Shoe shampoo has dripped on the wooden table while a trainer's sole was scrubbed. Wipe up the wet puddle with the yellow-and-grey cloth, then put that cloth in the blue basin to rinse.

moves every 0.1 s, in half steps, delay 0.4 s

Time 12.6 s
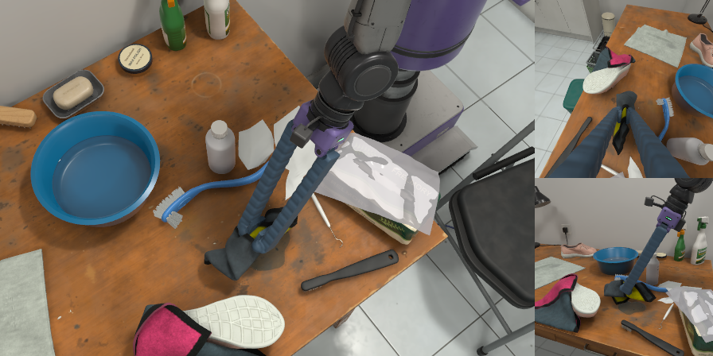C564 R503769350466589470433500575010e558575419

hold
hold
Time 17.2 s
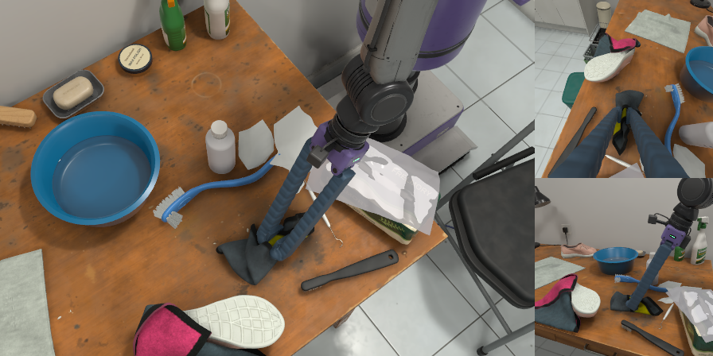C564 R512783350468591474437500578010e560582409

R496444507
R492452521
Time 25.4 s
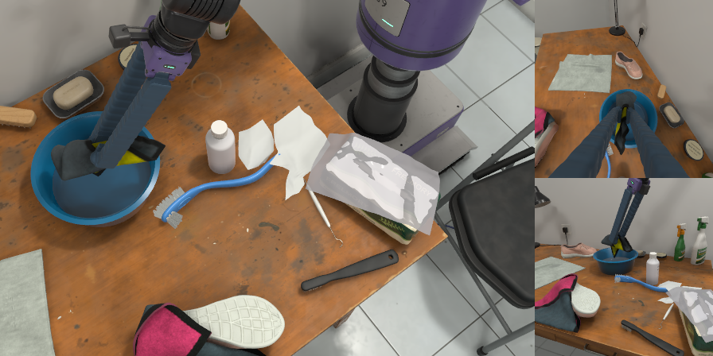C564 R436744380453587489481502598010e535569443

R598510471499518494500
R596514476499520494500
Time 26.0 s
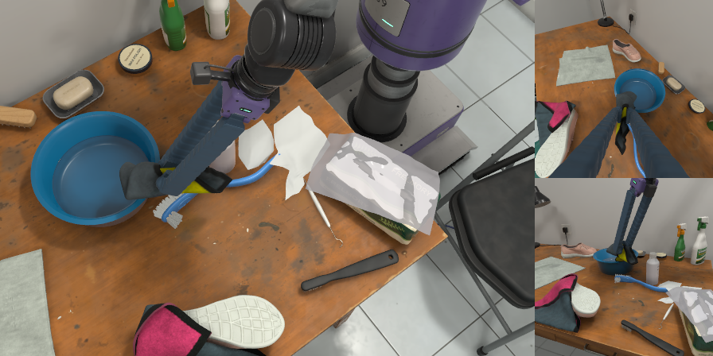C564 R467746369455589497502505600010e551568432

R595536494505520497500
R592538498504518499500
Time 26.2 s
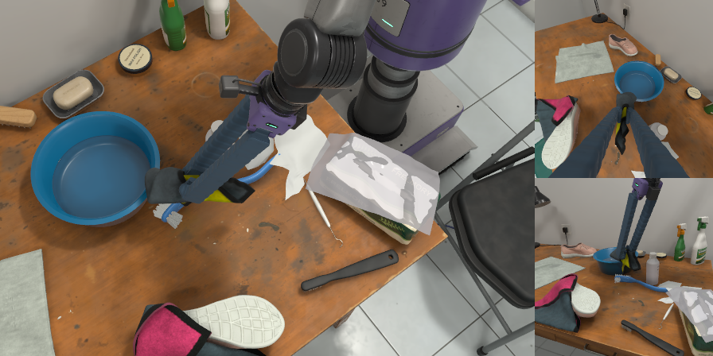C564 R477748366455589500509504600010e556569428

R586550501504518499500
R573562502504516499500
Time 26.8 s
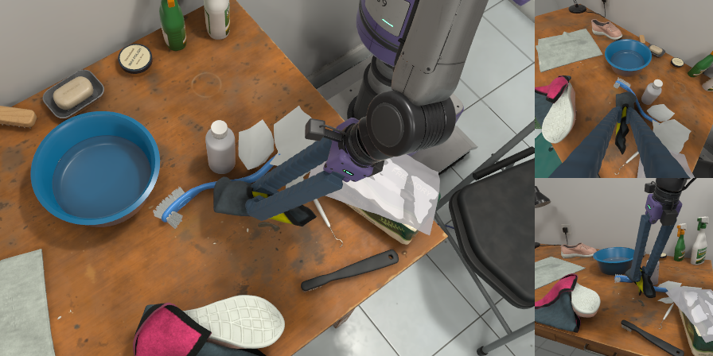C564 R507762364456589513529501596010e570577412

R501538504
R498510502
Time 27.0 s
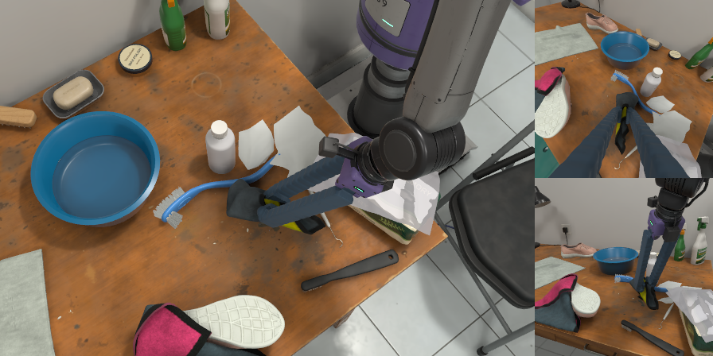C564 R511771364456589515532499595010e572583405

R495504503
R493504503
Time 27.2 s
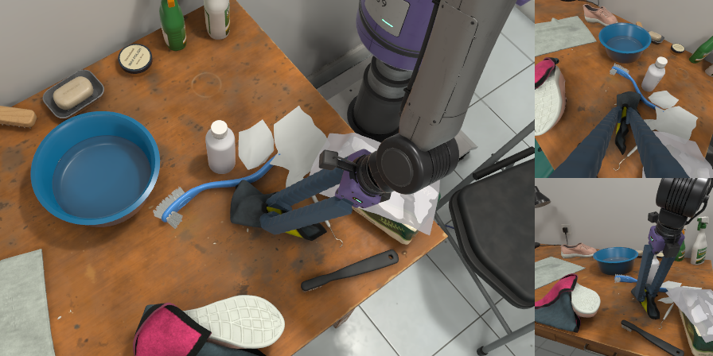C564 R512779364457589515532499595010e572589399

hold
R495504503
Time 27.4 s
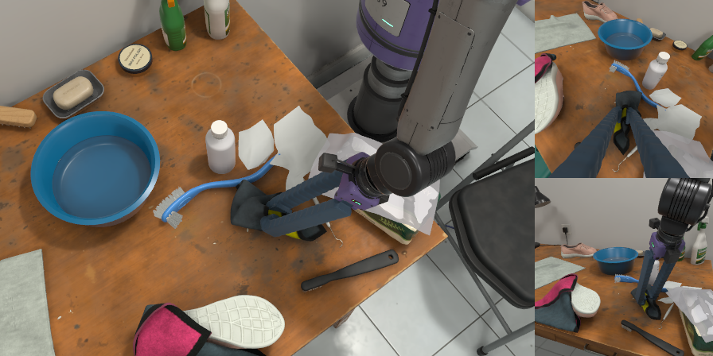C564 R513783365457589514531500595010e571592397

hold
hold
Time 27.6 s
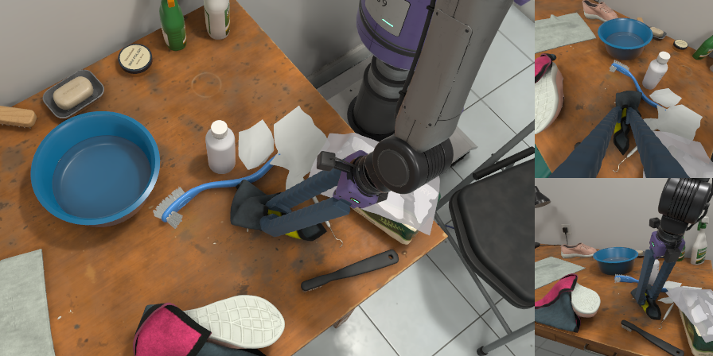C564 R512783365457589514531500595010e571592398

hold
hold
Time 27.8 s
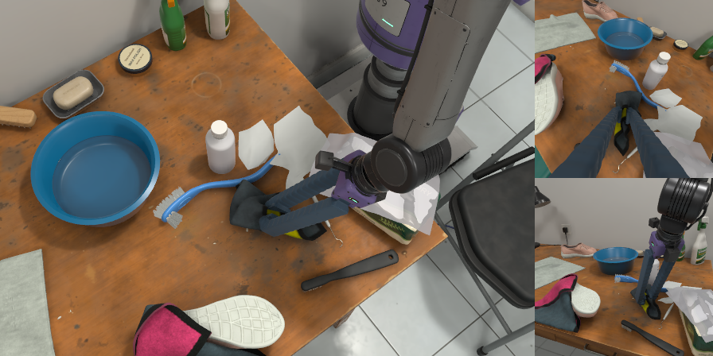C564 R512783365457589514531500595010e570592398

hold
hold
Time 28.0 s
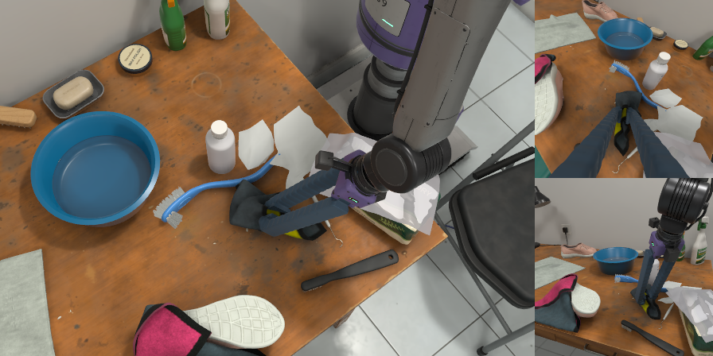C564 R512783365457589514531500595010e570592398

hold
hold
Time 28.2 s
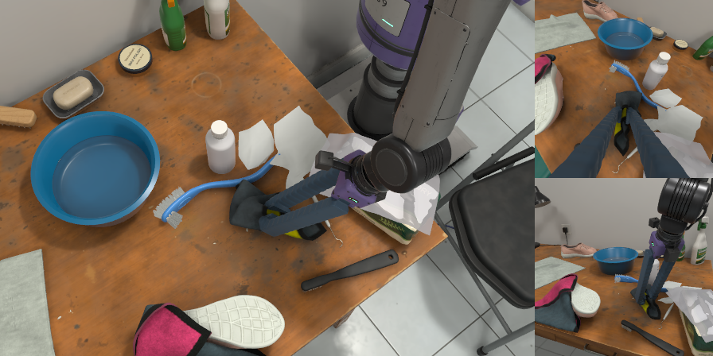C564 R512783365457589514531500595010e570592398

hold
hold
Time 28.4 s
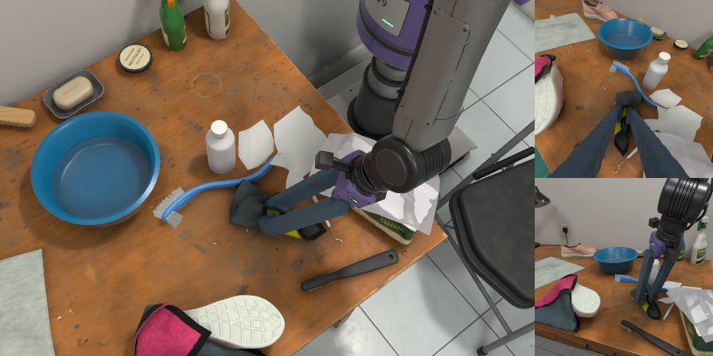C564 R512783365457589514531500595010e570592398

hold
hold
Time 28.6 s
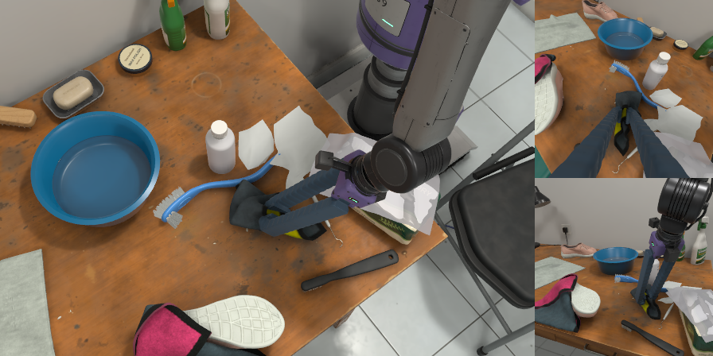C564 R512783365457589514531500595010e570592398

hold
hold
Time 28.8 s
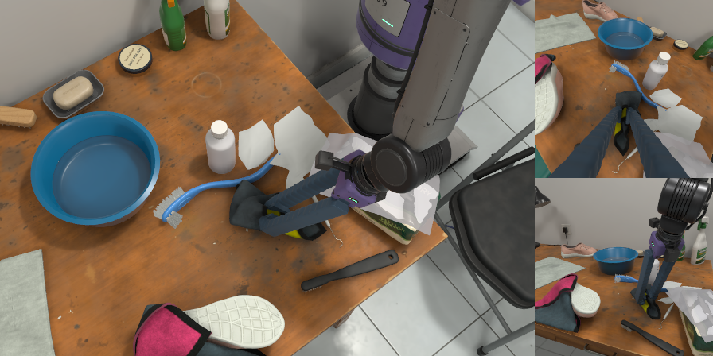C564 R512783365457589514531500595010e570592398

R496470501
R494434499
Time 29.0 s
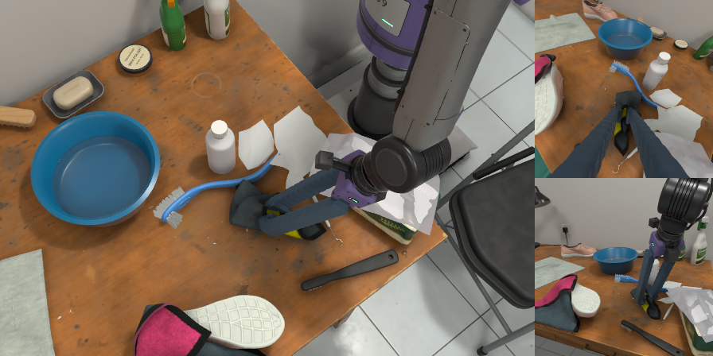C564 R512783365457589514531500595010e570592398

R490406498500500500500
R480400498500498500500
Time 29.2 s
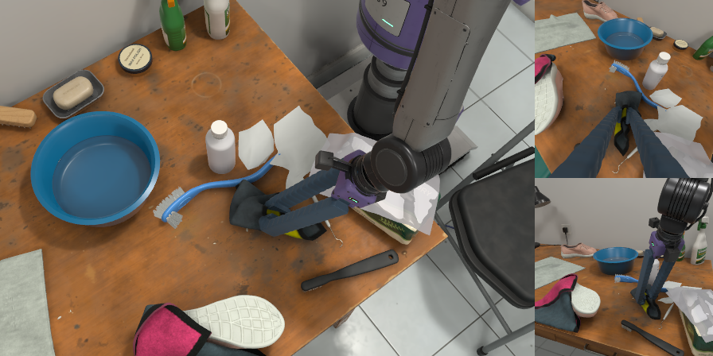C564 R512783365457589514531500595010e570592398

R457412500498492498500
R433426501496486497500
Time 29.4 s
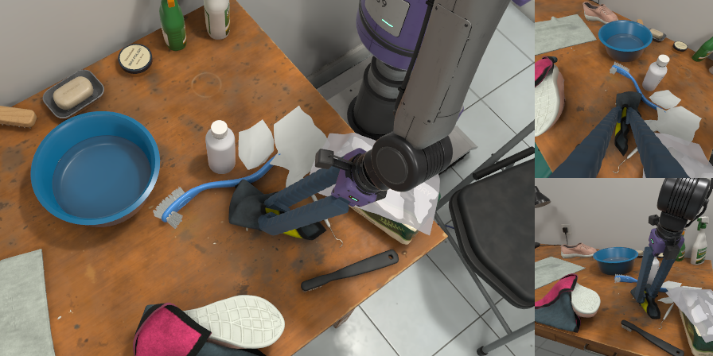C564 R511781365457589514531500595010e571590399

R416440500496486499500
R410448500495486503500
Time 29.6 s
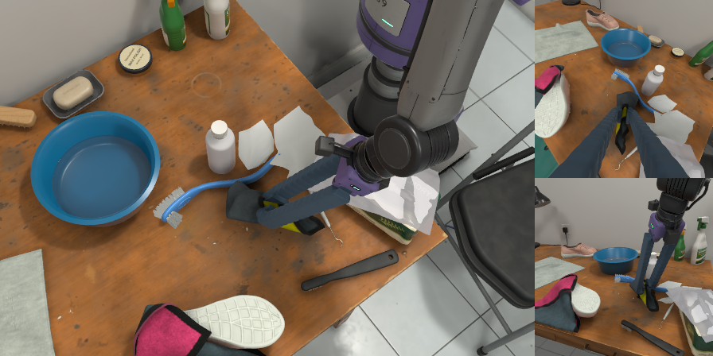C564 R510771364457589513530501595010e571584404

R407454504495484505500
R407458508497484505500
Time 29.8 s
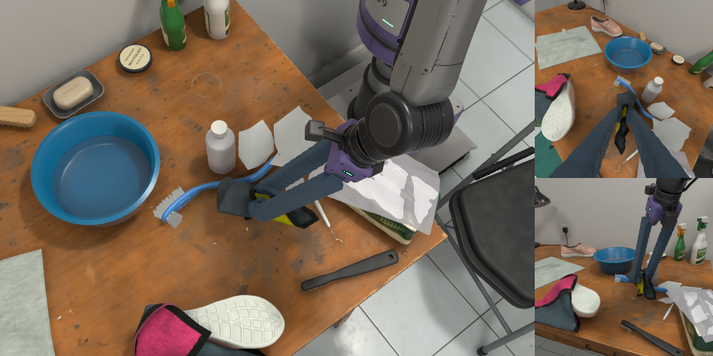C564 R504760364458590510526501597010e570577411

R406462512497484505500
R403470515499484506500
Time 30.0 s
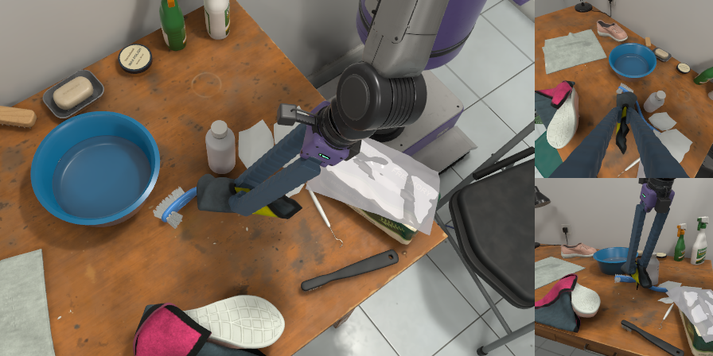C564 R495754364458591506521503598010e565573418

R402476523499484506500
R403480528501486506500
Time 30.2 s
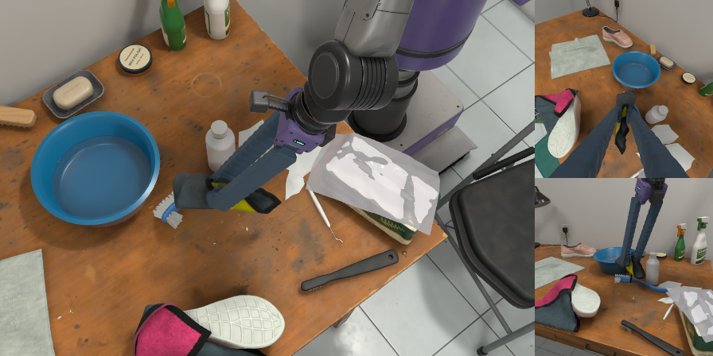C564 R484750365458591502515504599010e561570423

R404486532501486506500
R404490534503484507500
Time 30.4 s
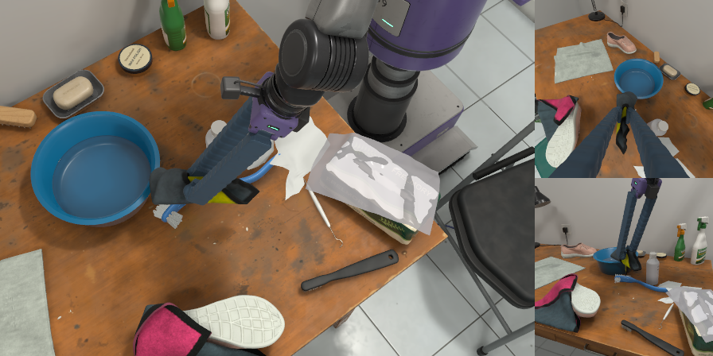C564 R474746366457590499509505599010e556569427

R403492538503484507500
R405494538503484507500
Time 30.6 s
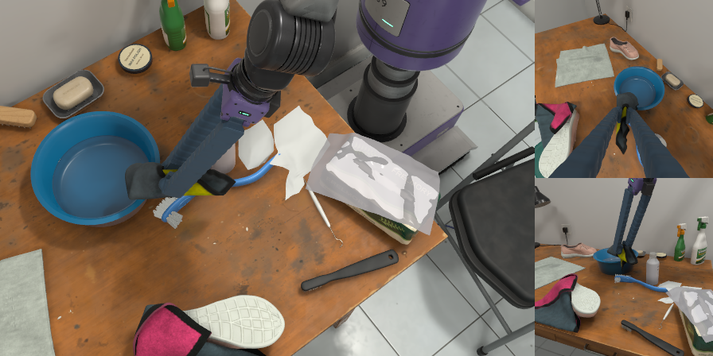C564 R463745369456590497503505600010e551568431

R407496537502484509500
R409496537504484509500
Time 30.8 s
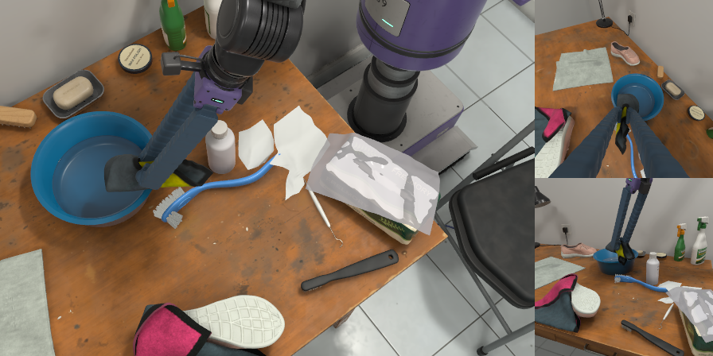C564 R453744373455589495498504600010e546568435

R425494530503486507500
R445492522503490507500
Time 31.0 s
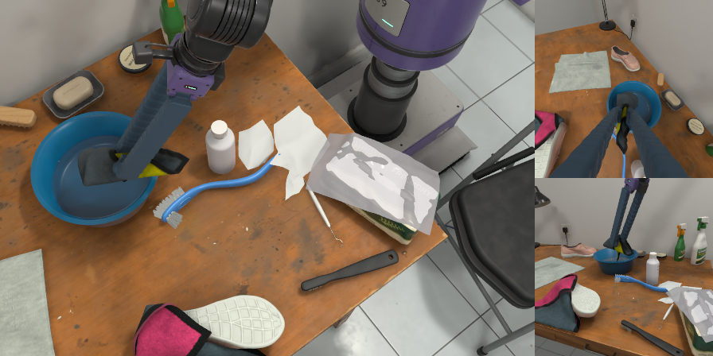C564 R442743377455589493492503600010e541569438

R473492513
R493494503501498504500
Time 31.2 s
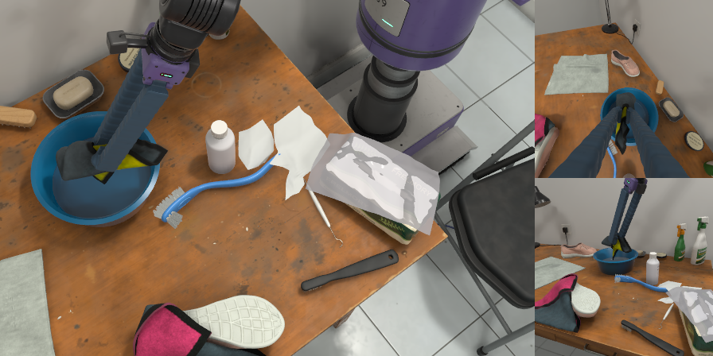C564 R432744381453588492486502599010e535570441

hold
hold
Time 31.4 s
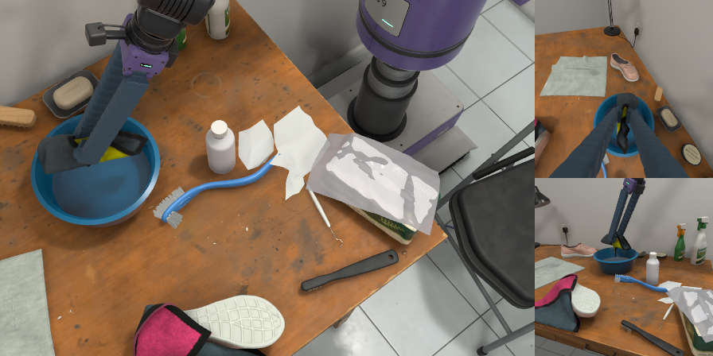C564 R424744384453588490482501598010e531571443

R502496502500498500500
hold
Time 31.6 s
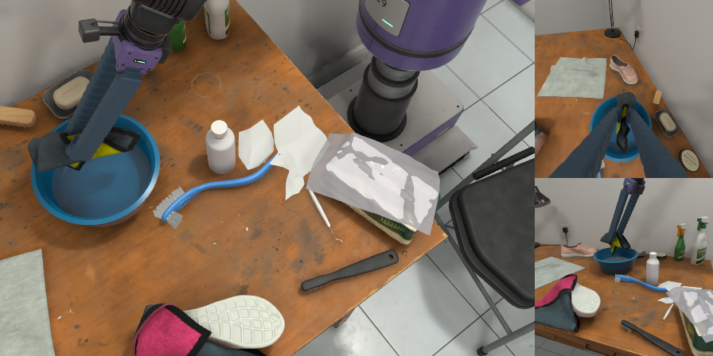C564 R422743385452587490480500598010e529572444

hold
hold
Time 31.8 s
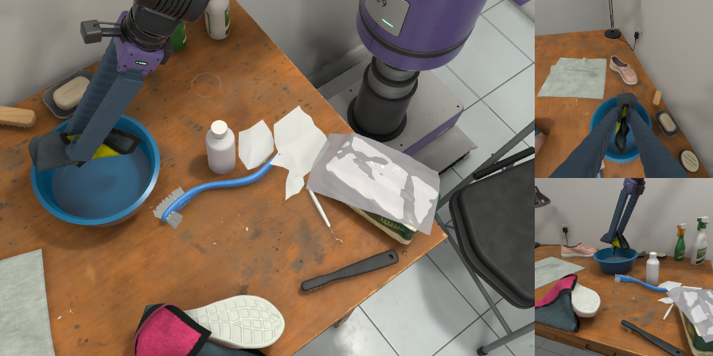C564 R422743385451586491480499598010e530572444

hold
R502496500500498500500
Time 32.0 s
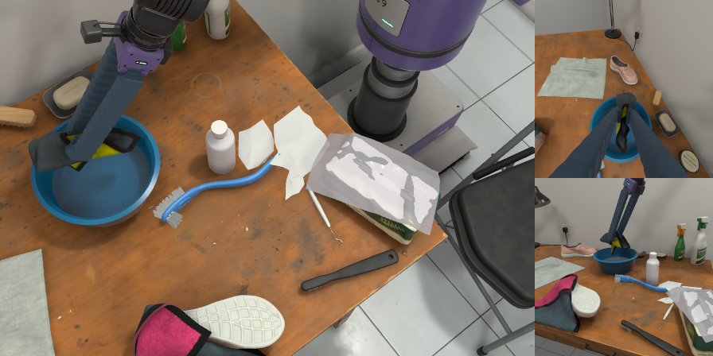C564 R422743385451586490480499598010e530572444

hold
hold
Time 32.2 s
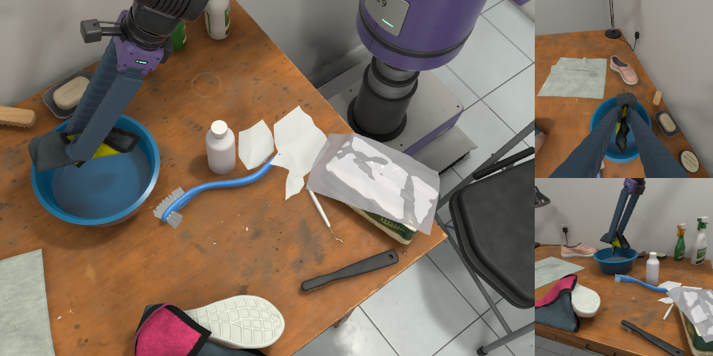C564 R422743385451587490480500598010e530572444

hold
hold
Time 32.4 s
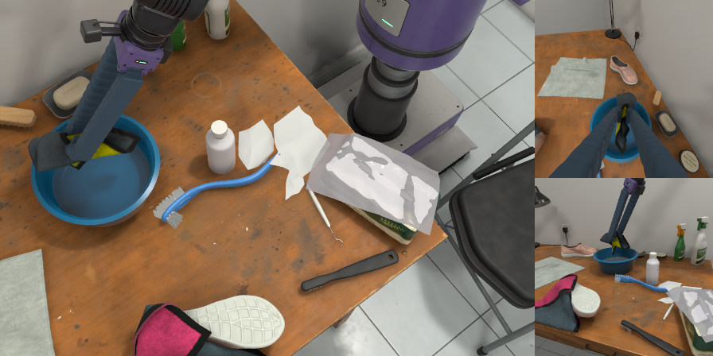C564 R422743385451587490480500598010e530572444

hold
hold
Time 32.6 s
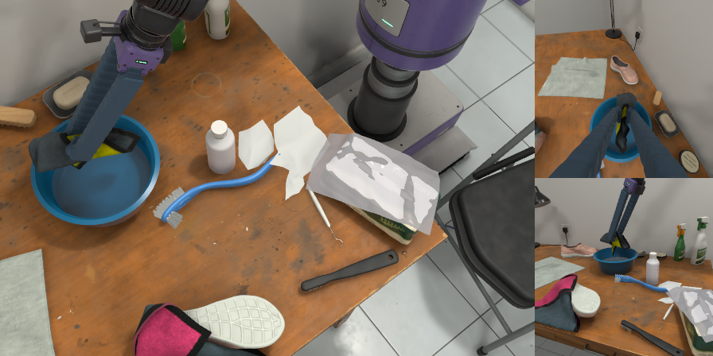C564 R422743385451587490479500598010e530572444

hold
hold
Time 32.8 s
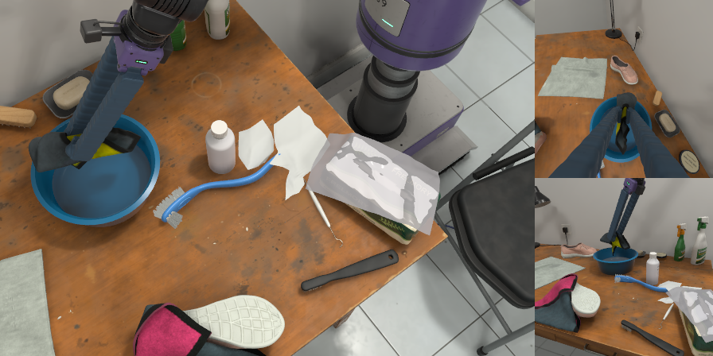C564 R422743385451587490479500598010e530572444

hold
hold
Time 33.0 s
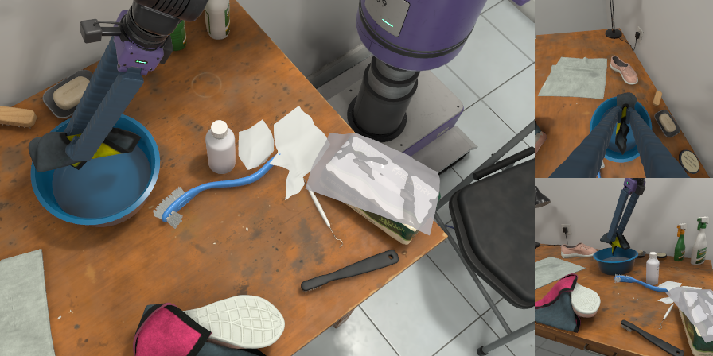C564 R422743385451587490479500598010e530572444

hold
hold
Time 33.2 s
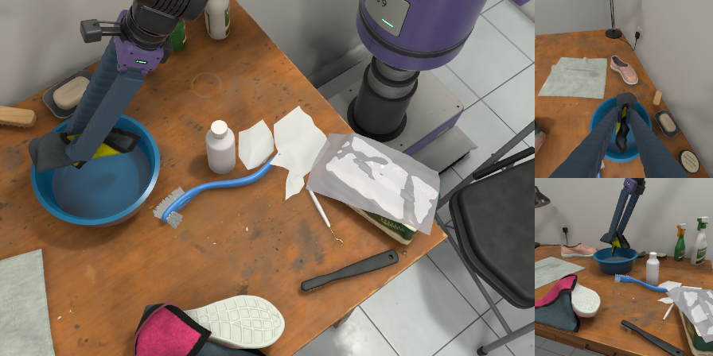C564 R422743385451587490479500598010e530572444

hold
hold
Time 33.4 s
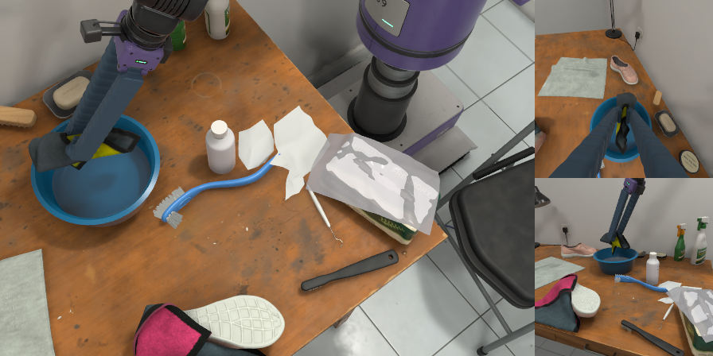C564 R422743385451587490479500598010e530572444

hold
hold
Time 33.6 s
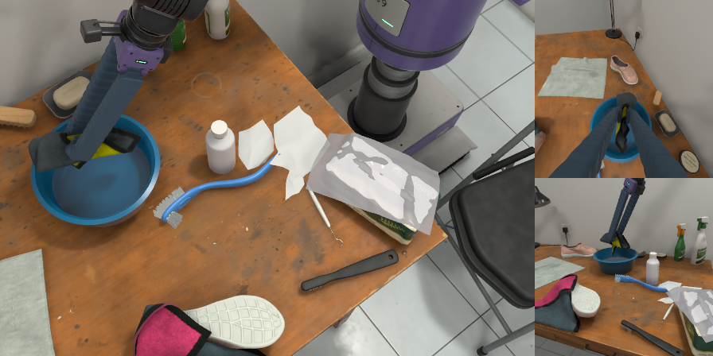C564 R422743385451587490479500598010e530572444

hold
R500524500
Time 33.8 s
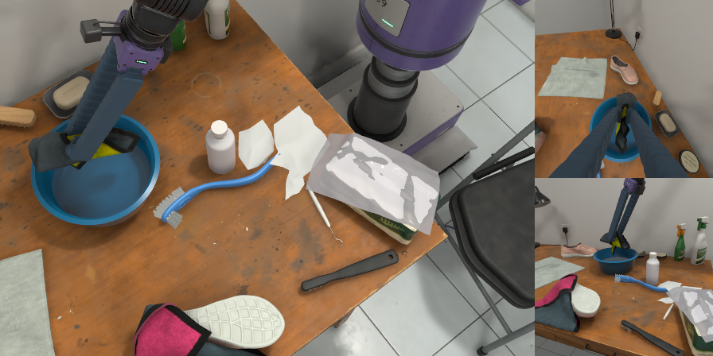C564 R422743385451587490479500598010e530572444

R500554500
R498576500
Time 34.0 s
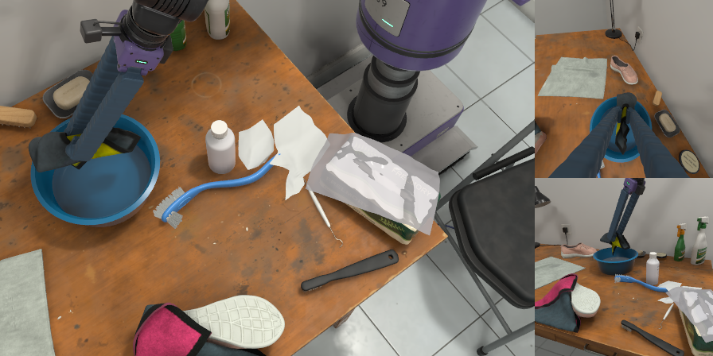C564 R422743385451587490479500598010e530572444

R500582500
R500584500
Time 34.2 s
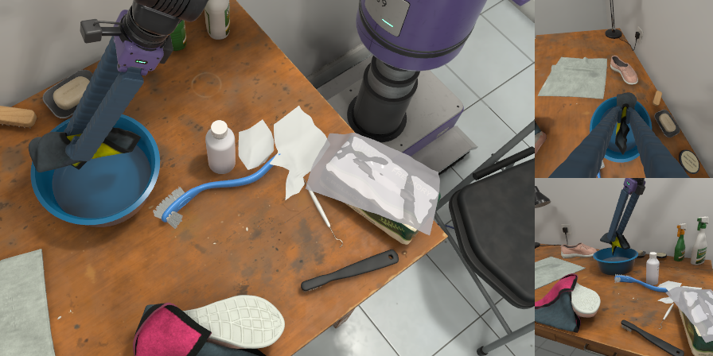C564 R422744385451587490479500598010e530572444

R500584500
R500572500
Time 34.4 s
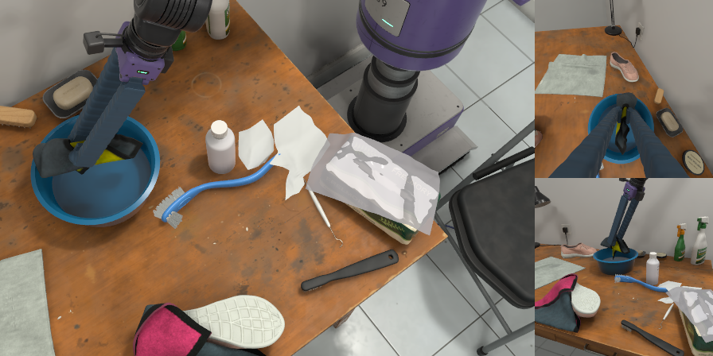C564 R422752385451587490480499598010e527575442

R502554500
R502528500
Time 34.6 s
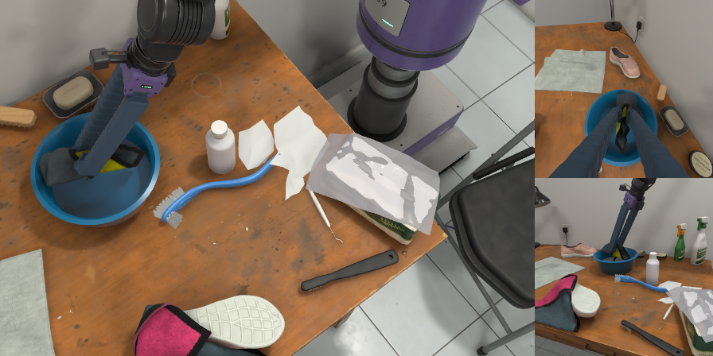C564 R422761385451587490480499598010e523580438

hold
hold
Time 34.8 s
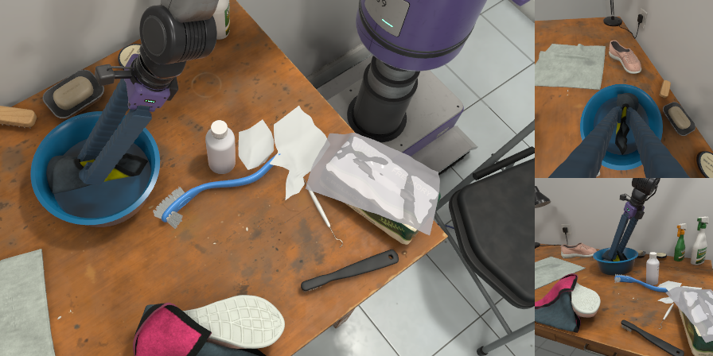C564 R422771385451587491480499598010e519586435

hold
hold
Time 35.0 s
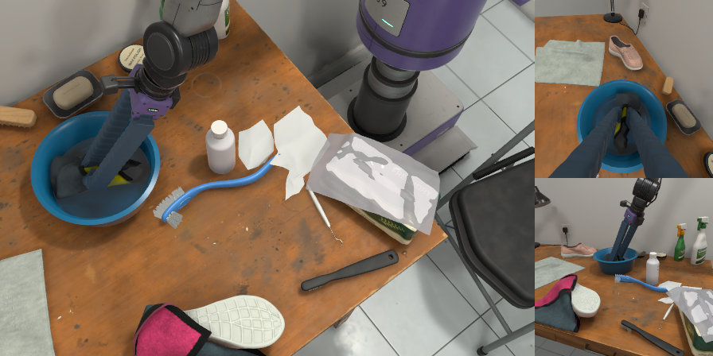C564 R422776385451587490479499598010e516591432

R500496500500500500528
R500494500500500500540
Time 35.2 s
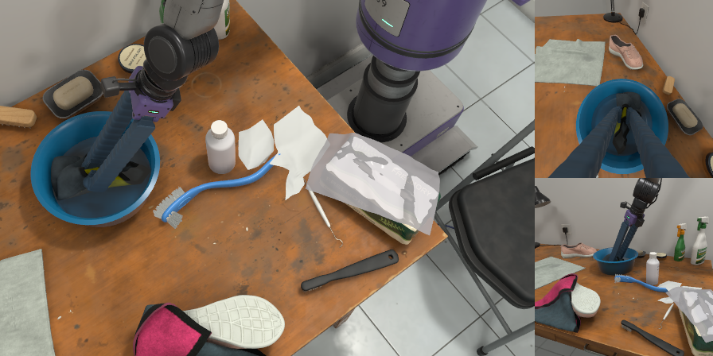C564 R422777385451587490479500598010e515591432

R502492502500500500540
R502486502500500500533
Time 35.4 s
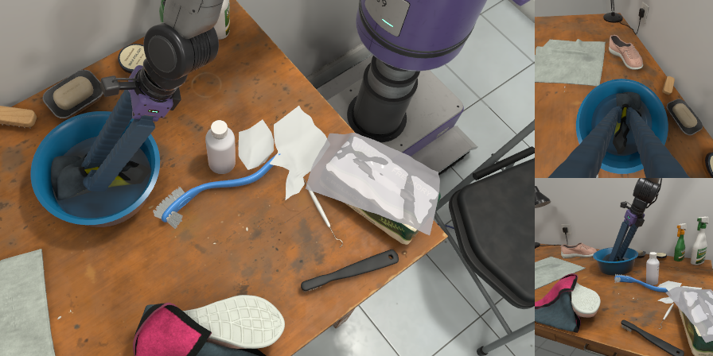C564 R422777385451587490479500598010e515591432

R502470500
R504452501498500500508
